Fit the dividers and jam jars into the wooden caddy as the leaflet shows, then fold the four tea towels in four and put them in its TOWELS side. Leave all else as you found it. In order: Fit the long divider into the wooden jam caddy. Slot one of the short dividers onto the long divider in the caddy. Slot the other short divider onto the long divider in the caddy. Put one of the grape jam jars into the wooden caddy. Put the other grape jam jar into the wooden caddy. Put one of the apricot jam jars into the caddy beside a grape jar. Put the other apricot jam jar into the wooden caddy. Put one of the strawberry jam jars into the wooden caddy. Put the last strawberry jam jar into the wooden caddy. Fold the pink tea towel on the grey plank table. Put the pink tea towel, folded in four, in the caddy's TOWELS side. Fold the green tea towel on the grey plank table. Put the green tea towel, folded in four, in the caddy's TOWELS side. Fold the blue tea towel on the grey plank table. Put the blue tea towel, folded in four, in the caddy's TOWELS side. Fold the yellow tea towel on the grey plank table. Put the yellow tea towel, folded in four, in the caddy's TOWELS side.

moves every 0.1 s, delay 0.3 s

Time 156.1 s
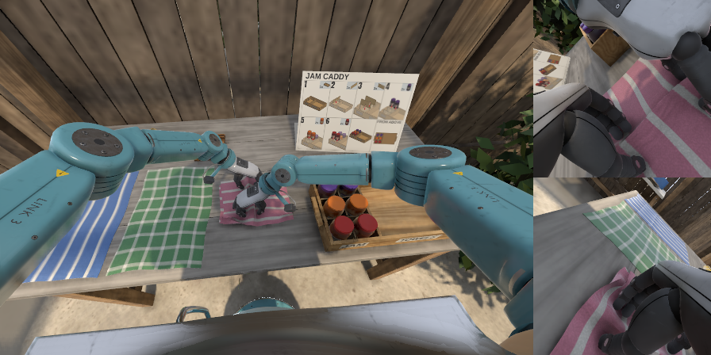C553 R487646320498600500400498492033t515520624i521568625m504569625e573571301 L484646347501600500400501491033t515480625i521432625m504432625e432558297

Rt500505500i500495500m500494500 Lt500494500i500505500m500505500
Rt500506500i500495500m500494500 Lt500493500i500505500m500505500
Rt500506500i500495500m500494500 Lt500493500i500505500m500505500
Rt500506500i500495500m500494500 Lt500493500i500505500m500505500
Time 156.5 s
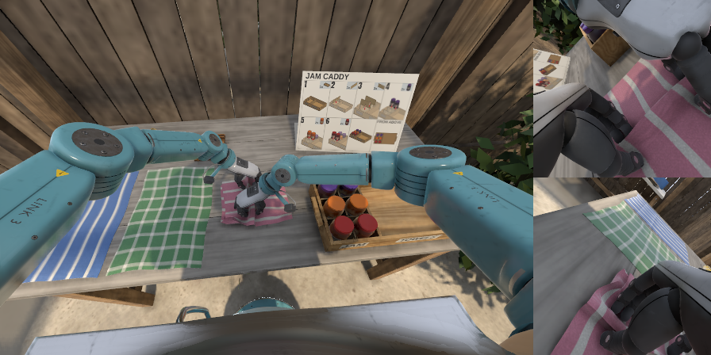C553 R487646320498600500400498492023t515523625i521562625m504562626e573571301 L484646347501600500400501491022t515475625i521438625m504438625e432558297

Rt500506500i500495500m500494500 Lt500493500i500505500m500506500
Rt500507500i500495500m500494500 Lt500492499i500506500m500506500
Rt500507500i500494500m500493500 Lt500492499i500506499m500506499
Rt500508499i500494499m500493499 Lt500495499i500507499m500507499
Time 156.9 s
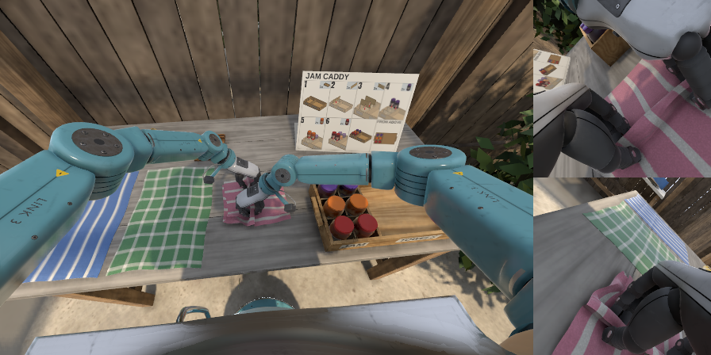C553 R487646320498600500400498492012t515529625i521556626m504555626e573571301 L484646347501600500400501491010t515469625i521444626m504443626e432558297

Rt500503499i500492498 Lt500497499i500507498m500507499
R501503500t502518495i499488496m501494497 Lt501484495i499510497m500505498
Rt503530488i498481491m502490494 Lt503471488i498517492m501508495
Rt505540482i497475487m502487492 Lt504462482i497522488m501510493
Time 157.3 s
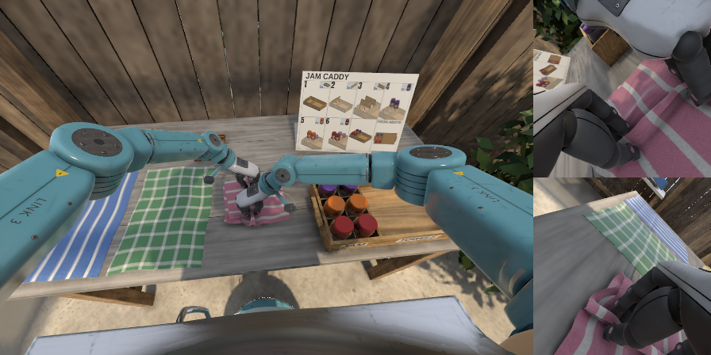C553 R487646320498600500400498492006t514531626i521554627m503550627e573571301 L485646347501600500400501491002t515466625i522448626m504449626e432557297

hold
Rt506535484
Ri498479489
Ri498478489
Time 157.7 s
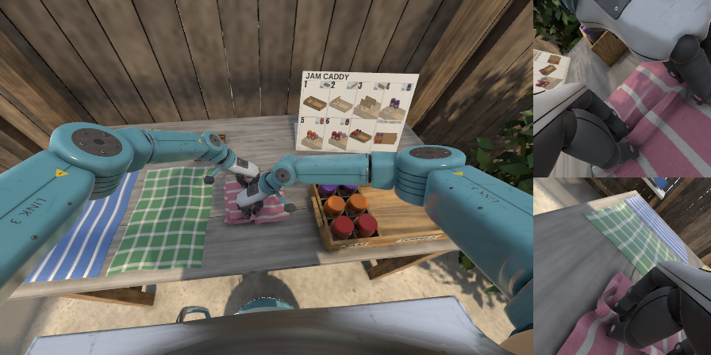C553 R487646320498600500400498492000t513535624i520549625m505549626e573571301 L485646347501600500400501492000t515464625i520450626m503452624e432557297

hold
Rt506535484
Rm502487493
Ri497478488
hold
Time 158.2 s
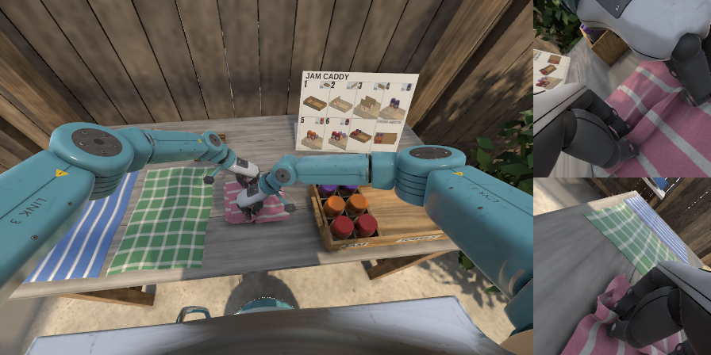C553 R487646320498600500400498492000t513536624i521549625m503548626e573571301 L485646347501600500400501491000t515463625i521449626m502453624e432558297

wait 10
R501499499 L500498501
R501494499 L500493501e495498500
R500487499 L500487501e491494500
R500481499t506535483 L499482501e489489501
R500477499 L499477501i497524488e487485501
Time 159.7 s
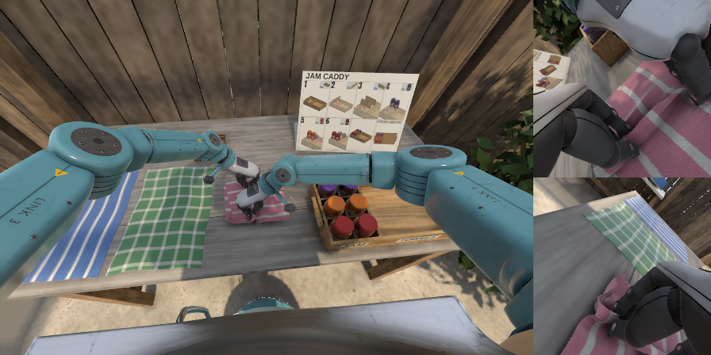C553 R487646320498600500400498492000t513536624i522549625m504549626e573571301 L485646347501600500400501492000t515463625i521449626m502453624e432557297

R500475500 L500474501e487484501
R500476500 L500475501e489485500
R500480500 L500479501t504464483
R500486499 L500484501
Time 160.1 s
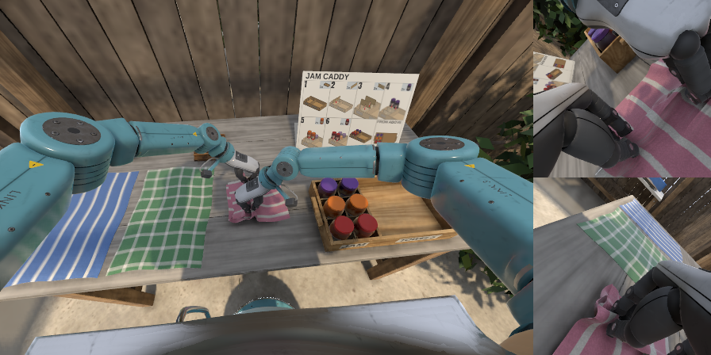C553 R487638320498600500400498492000t513536624i522549625m504549626e575567302 L484638347501600500400501491000t516463625i521449626m503454623e428553297

R500491500 L500490500
R500495500e500494502 L499495500t504464482
L499498501m502508496
hold
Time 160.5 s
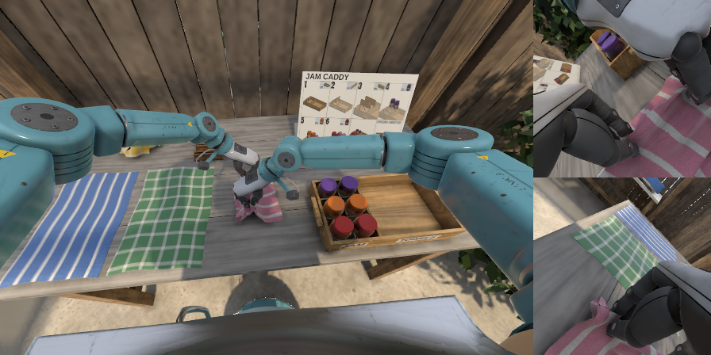C553 R487630320498600500400498492000t513536624i522549625m504549626e576562303 L485630347501600500400501492000t516463625i522449626m503454623e424548298

hold
L500500500
hold
hold
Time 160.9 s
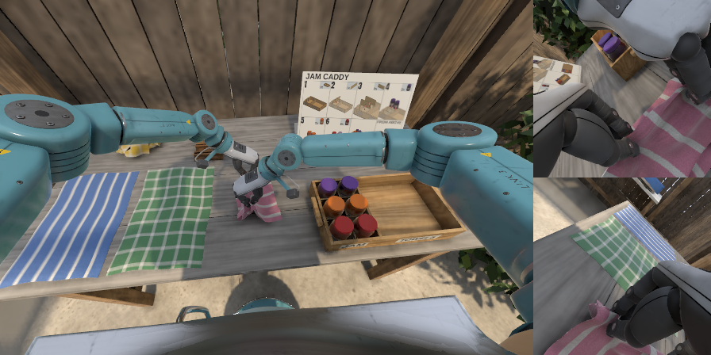C553 R487629320498600500400498492000t513536624i522549625m504549626e576561304 L484629347501600500400501491000t517463625i522449626m506453624e424547298

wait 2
R500495498 L500495499
R500488496 L500488497
R501480495 L500480496
R501474493 L501474494
R501468491 L501467492
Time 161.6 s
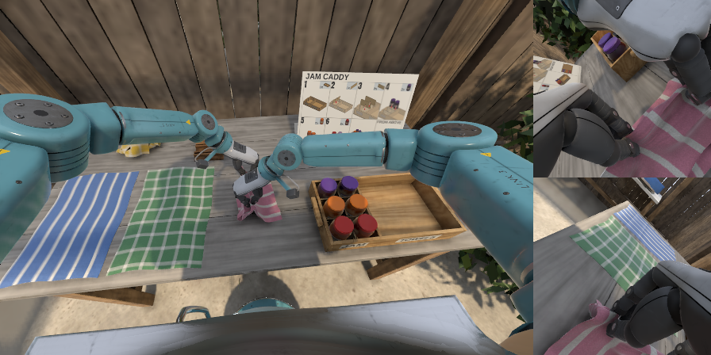C553 R487629320498600500400498492000t513536624i522549625m504549626e577560304 L485629347502600500400502491000t517463625i522449626m506453624e423546298

R502465489 L502463490
R505464487e512477501 L505463488
R509466485e513476500 L509466485
R514469482 L513469483
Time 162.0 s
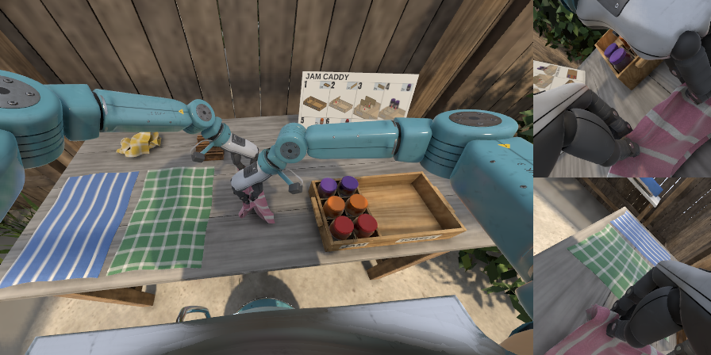C553 R487619317498600500400498492000t513536624i522549625m504549626e579555305 L485619344501600500400501491000t517463625i522449626m506453624e420537297

R517471481 L517470481
R518472479 L519470479
R518472479 L518471480
R516475482 L516475482
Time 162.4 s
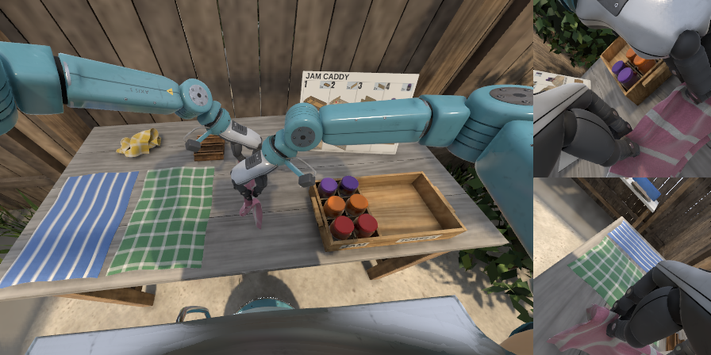C553 R491604311498600500400498492000t513536624i522549625m504549626e585545304 L488604338502600501400502491000t517463625i522449626m506453624e418524295

R514480485 L514479485
R510485488 L510484489
R507490492 L507489492
R503495496 L504494496
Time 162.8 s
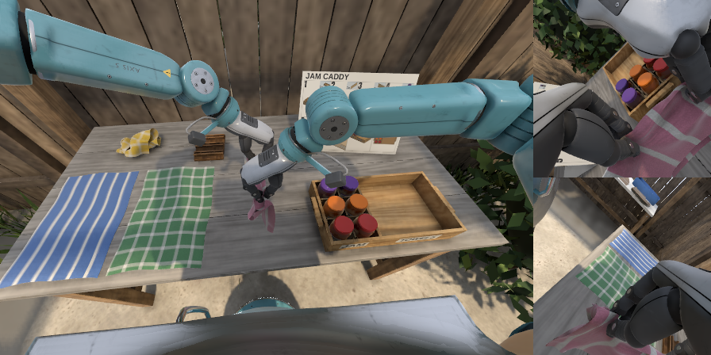C553 R498593303498600500400498493000t513536624i522549625m504549626e594539301 L495593330501600501400501491000t517463625i522449626m506453624e420513292

hold
hold
hold
hold
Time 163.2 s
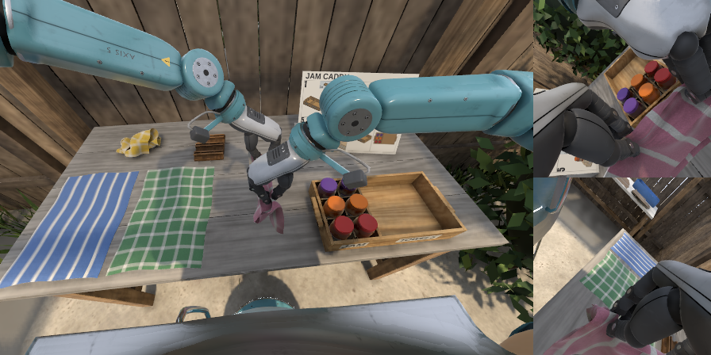C553 R501588300498600500400498492000t513536624i522549625m504549626e597537299 L499588327501600501400502491000t517463625i522449626m506453624e422508291

hold
hold
hold
hold
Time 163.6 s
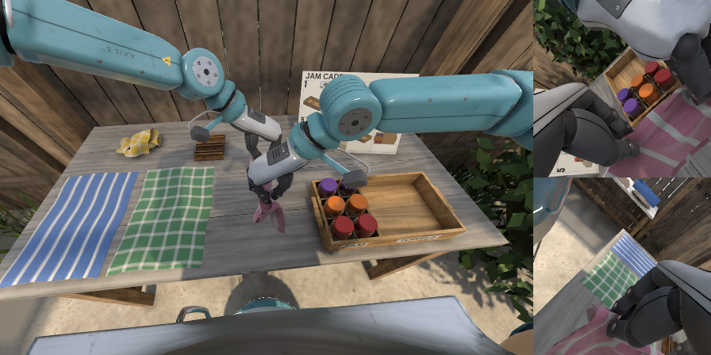C553 R501588300498600500400498492000t513536624i522549625m504549626e597537299 L499588326502600500400502491000t517463625i522449626m506453624e422508291

hold
hold
hold
hold
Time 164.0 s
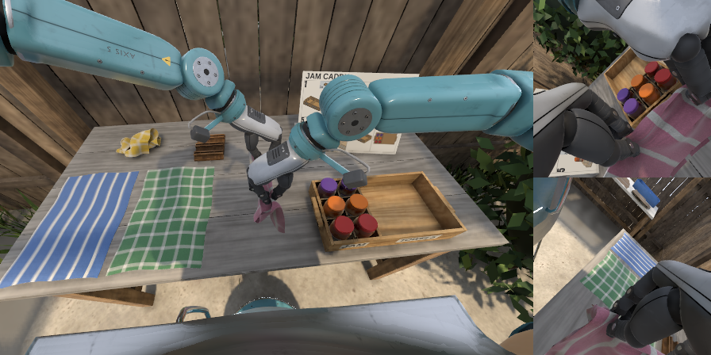C553 R501588300498600500400498492000t513536624i522549625m504549626e597537299 L499588326502600500400502491000t517463625i522449626m506453624e422508291

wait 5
B500499500
B500495500
B500486500
B500475500
B500464500
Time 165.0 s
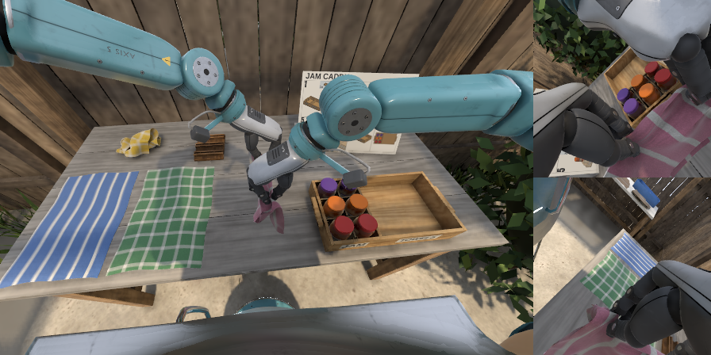C553 R501588300498600500400498492000t513536624i522549625m504549626e597537299 L499588326502600500400502491000t517463625i522449626m506453624e422508291

B500455501
B500448501
B500442500
B500437500
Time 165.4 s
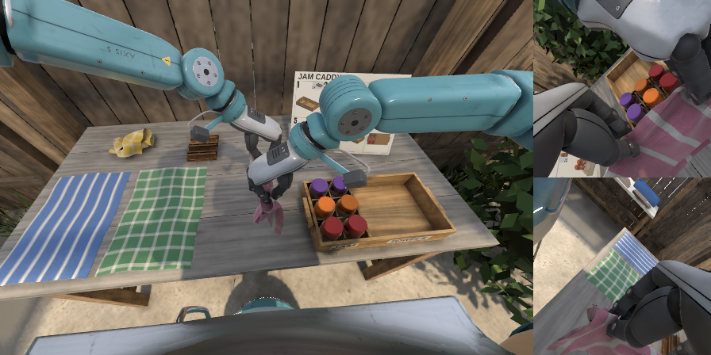C553 R501588300498600500400498492000t513536624i522549625m504549626e598537299 L499588327502600500400502491000t517463625i522449626m506453624e422508291

B500434501
B500433501
B500434500
B501437500
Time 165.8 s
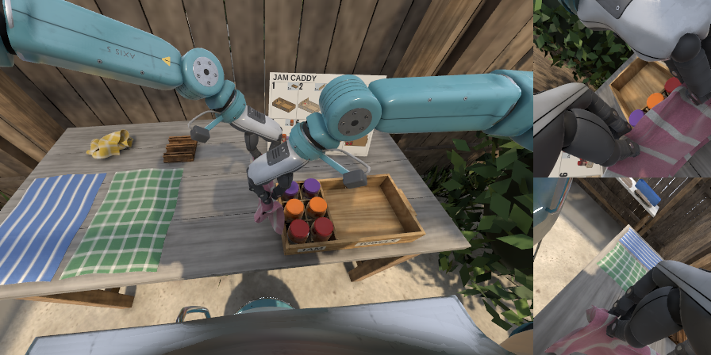C553 R501588300498600500400498492000t513536624i522549625m504549626e597537299 L499588327502600500400502491000t517463625i522449626m506453624e422508291

B501441501
B500447501
B500455500
B500464500
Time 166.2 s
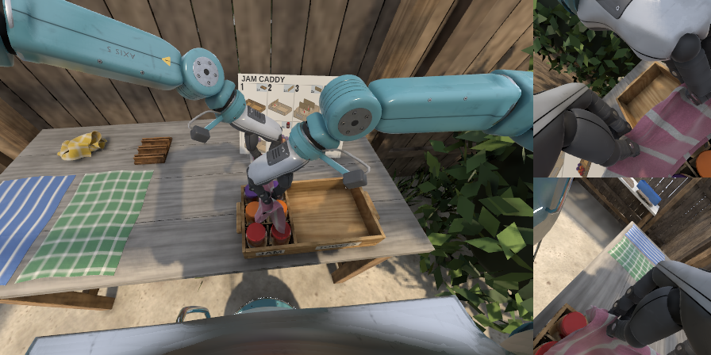C553 R501588300498600500400498492000t513536624i522549625m504549626e597537299 L499588327501600500400501491000t517463625i522449626m506453624e421508291

B500474500
B500484500
L498500500
hold
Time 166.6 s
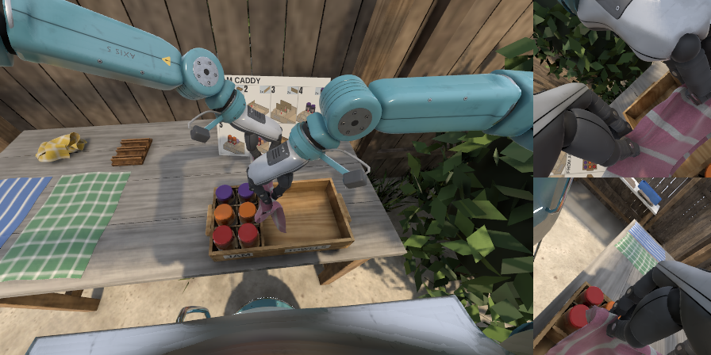C553 R501588300498600500400498492000t513536624i522549625m504549626e597537299 L499588327501600500400501491000t517463625i522449626m506453624e421508291

hold
hold
hold
hold
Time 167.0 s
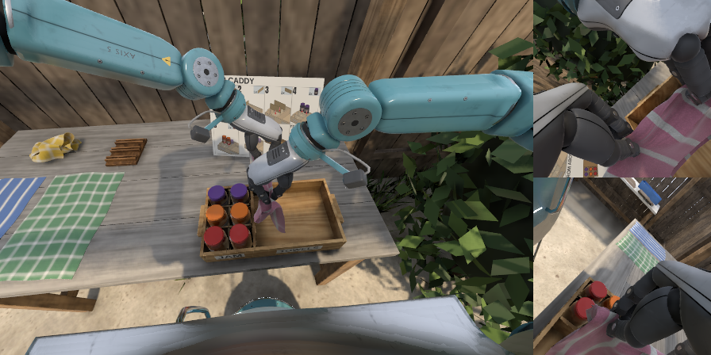C553 R501588300498600500400498492000t513536624i522549625m504549626e597537299 L499588326501600500400501491000t517463625i522449626m506453624e422508291

hold
hold
hold
hold
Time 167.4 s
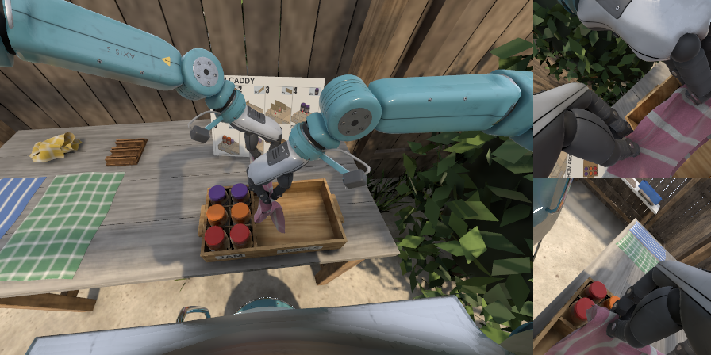C553 R501588300498600500400498492000t513536624i522549625m504549626e597537299 L499588326502600500400502491000t517463625i522449626m506453624e421508291

R500500500 L500500500
hold
hold
hold
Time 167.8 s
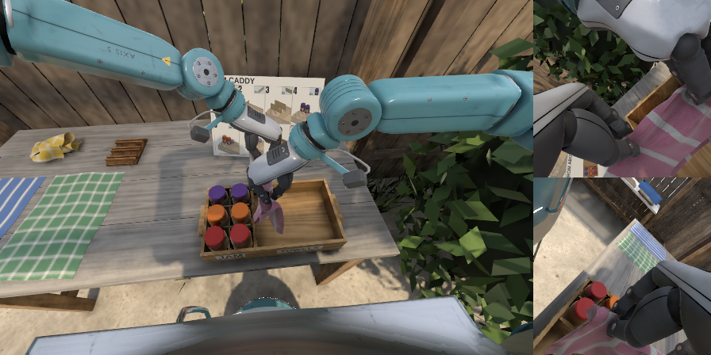C553 R501588300498600500400498492000t513536624i522549625m504549626e597537299 L499588326502600500400502491000t517463625i522449626m506453624e422508291

hold
hold
hold
hold
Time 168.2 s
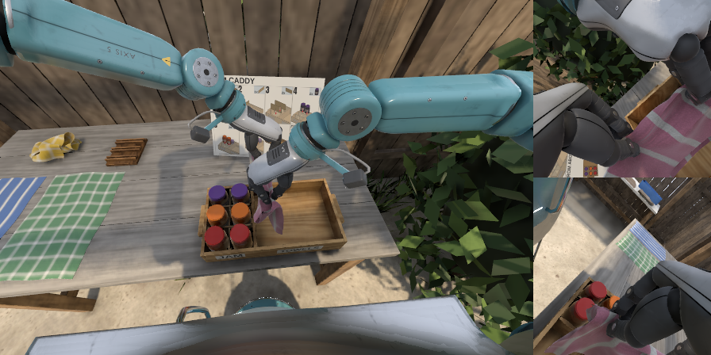C553 R501588300498600500400498492000t513536624i522549625m504549626e597537299 L499588326502600500400502491000t517463625i522449626m506453624e422508291

hold
hold
hold
hold
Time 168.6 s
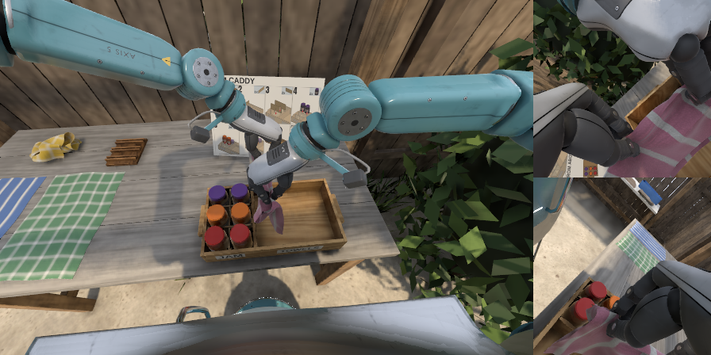C553 R501588300498600500400498492000t513536624i522549625m504549626e597537299 L499588326502600500400502491000t517463625i522449626m506453624e422508291

hold
hold
hold
hold
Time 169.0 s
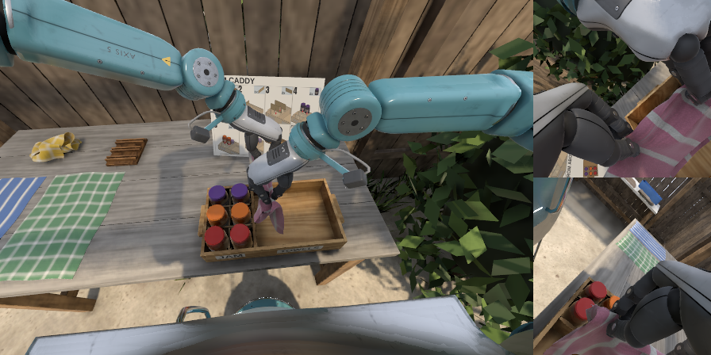C553 R501588300498600500400498492000t513536624i522549625m504549626e597537299 L499588326502600500400502491000t517463625i522449626m506453624e422508291

hold
hold
R499504500 L499504500
R499508499 L499508500
R498514499 L498514500
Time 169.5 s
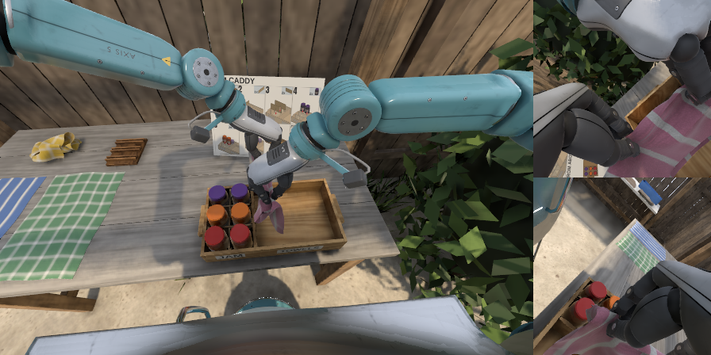C553 R501588300498600500400498492000t513536624i522549625m504549626e597537299 L499588326502600500400502491000t517463625i522449626m506453624e422508291

R497518499500499500500 L497518500
R496523499 L496522500
R497525499 L496525499500499500500
R498526499500499500500 L497527499
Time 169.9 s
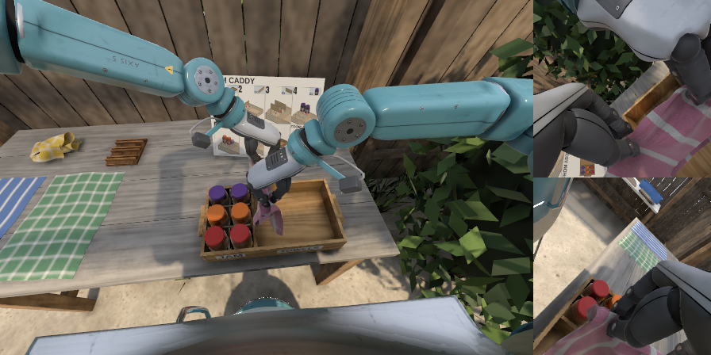C553 R500592300498600500400498492000t513536624i522549625m504549626e597539299 L498592326502600500400502491000t517463625i522449626m506453624e422510291

R499525499 L500526499
R504523500 L504523501
R510521500 L509521501
R516519501e511504493 L515519501e511519507
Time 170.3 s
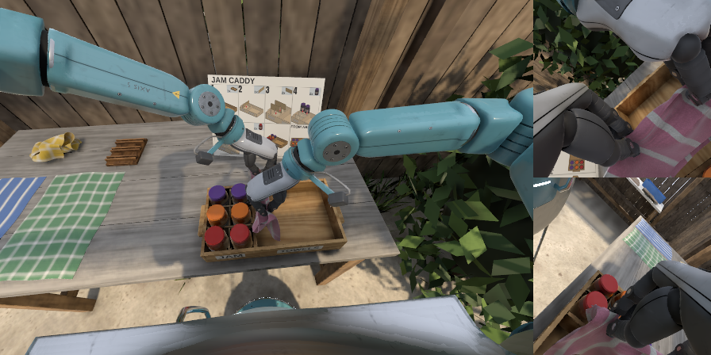C553 R499603299498600499400498491000t513536624i522549625m504549626e595545300 L497603326502600500400502491000t517463625i522449626m506453624e422515294

R519518501e515504491 L519518502
R520517502 L521517502
R521517501 L521517502
R521517501 L521517502
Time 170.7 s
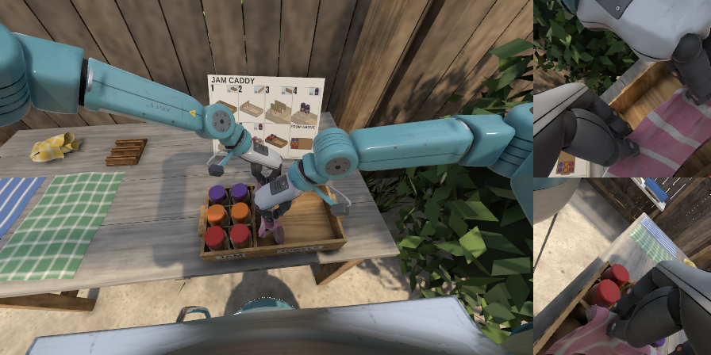C553 R504611300498600500400498491000t513536624i522549625m504549626e597549298 L501611326502600500400502491000t517463625i522449626m506453625e425522296

R521518501 L520517502
R520518502 L520517502
R520518502 L520518502
R520518501 L520518502
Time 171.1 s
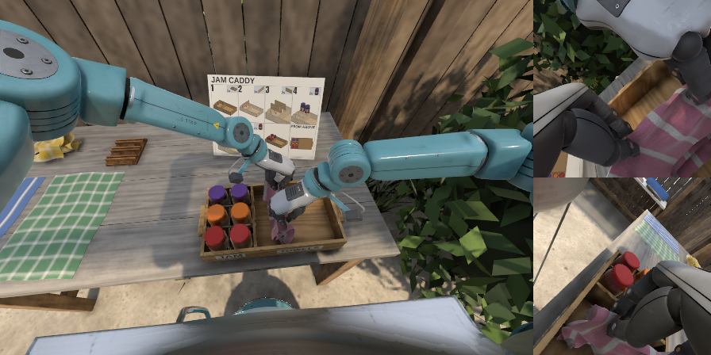C553 R512618300498600500400498491000t513536624i522549625m504549626e604551293 L510618327501600500400501491000t517463625i522449626m506453625e433529299

R520518501 L520518502e516523500
R520518501 L520518501e514526499
R519519502 L519519502e515527498
R519519502 L519519502e516527497
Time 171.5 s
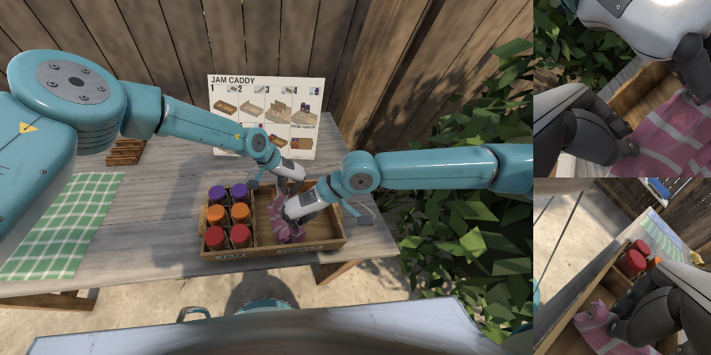C553 R520626301498600500400498491000t513536624i522549625m504549626e609554288 L518626328501600500400501491000t517463625i522449626m506453624e442536300

R519519502 L518519502e515527495
R517517501 L516516502e514525494
R514514500 L514514501e512522494
R510511500 L510511501e509517495
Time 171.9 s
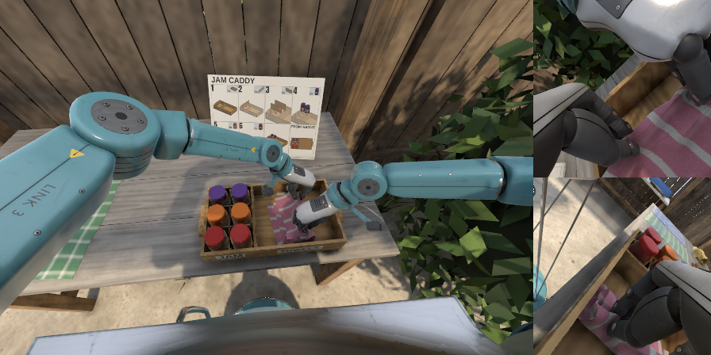C553 R529634302498600499400498491000t513536624i522549625m504549626e613556284 L527634328501600500400501491000t517463625i522449626m506453625e448547299

R507507501 L507507501e506512496
R504503501 L503503501
hold
hold
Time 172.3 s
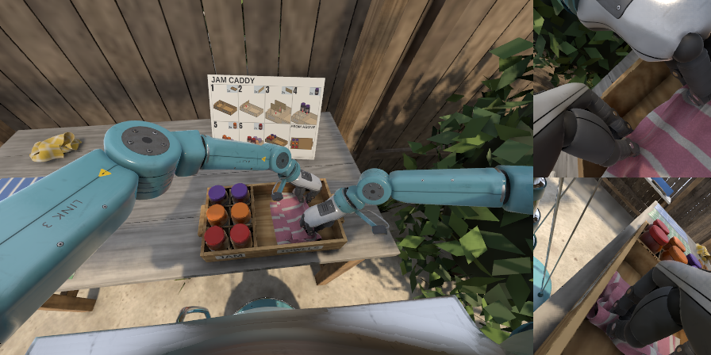C553 R534639302498600499400498491000t513536624i522549625m504549626e615558281 L532639329501600500400501491000t517463625i522449626m506453625e453556296

hold
hold
R501503500 L502503500
R503506500 L504506501
R505507500 L505507501
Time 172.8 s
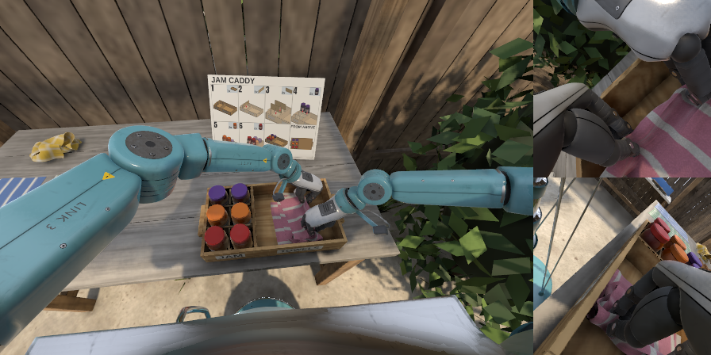C553 R535640302498600499400498491000t513536624i522549625m504549626e616558280 L532640329501600500400502491000t517463625i522449626m506453625e454558296

R505507500 L505506501e505511495
R503505500 L502505500
L500503500
hold
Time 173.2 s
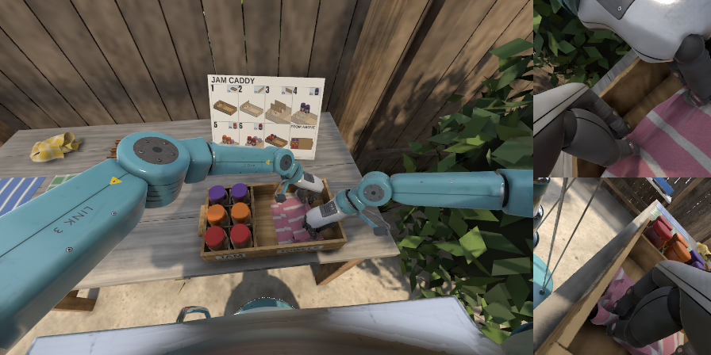C553 R536642302498600500400498491000t513536624i522549625m504549626e616559280 L534642329502600500400502491000t517463625i522449626m506453625e456560295

hold
hold
hold
Rt506532486i497482491m501489494 Lt502468485i497521490m499507496
Rt504515494i499497498m500502497 Lt500485493i498504497m499496498
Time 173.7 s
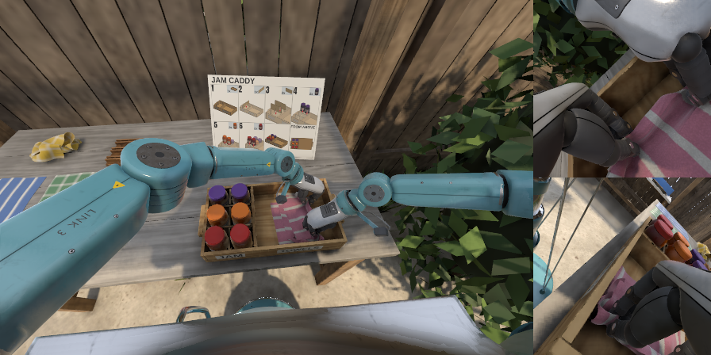C553 R536642302498600500400498491000t513536624i522549625m504549626e616559280 L534643329502600500400502491000t517463625i522449626m506453625e456562294

Rt502496499i499514500m500516500 Lt499506499i499489500m499481502
Rt502488500i500519500m501519500 Lt499514500i500483500m499479501
Rt502485501i499519500m501518500 Lt499517500i500481499m499480501
Rt501489501i500512500m501510500 Lt499512500i500489499m499491499
Rt500496500i500504500m501504500 Lt500504500i500497500m500498500
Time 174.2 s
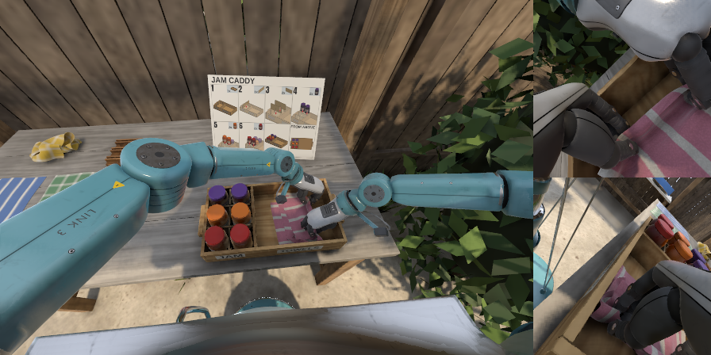C553 R536643302498600500400498491005t514536623i521556625m503557625e616559280 L534643329501600500400501491004t516462623i521443626m505443625e456562294

Li500501500
Ri500499500m500499500
Lt500499500i500501500
hold
Rt500501500
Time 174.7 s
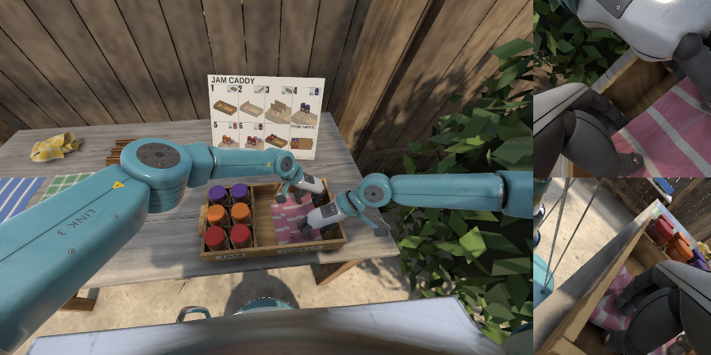C553 R536643302498600499400498491031t515524624i521570625m504570626e616559280 L534643329501600500400501491031t515477624i521430625m504430625e456562294

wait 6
R500497500 L500497500
R500493500 L500492500
R499487500 L499485500e492492504
R498481500 L498479500e488490505
R499475500 L495473500e484486507
